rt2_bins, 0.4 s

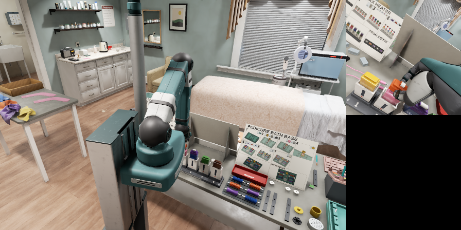R 91 463 191, -17 8 -98, 35 94 2, 8, tips 17 31 123, 16 64 125, 6 45 63. Base. Camera 258 -589 958, -20 86 -46, 97 23 1

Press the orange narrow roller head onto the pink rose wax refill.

0 129 127 114 129 124 132 255 128 128 128 128 128 128 128 128 128 128 128 128
